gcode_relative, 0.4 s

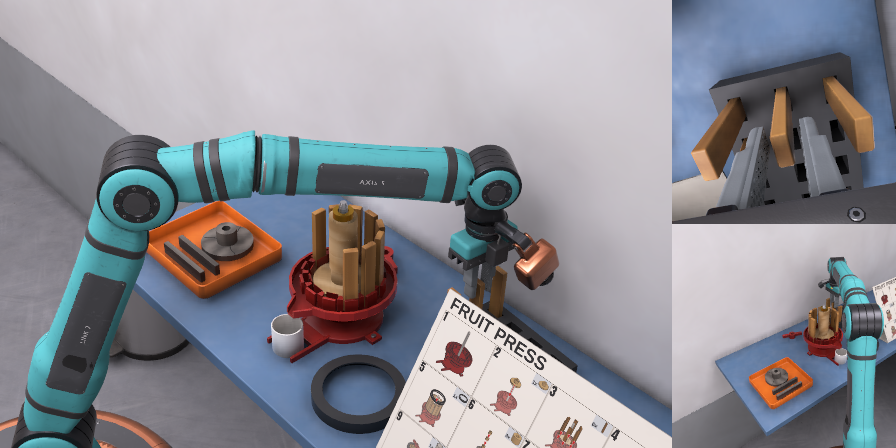R 802 -223 125, 0 0 -100, 97 22 0, 25. Camera 114 -1301 1165, 30 75 -59, 93 -37 0

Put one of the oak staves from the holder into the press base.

G91 G1 X-0.4 Y-0.2 Z0.4 A0.2 B-0.4 C0.0 S0.2
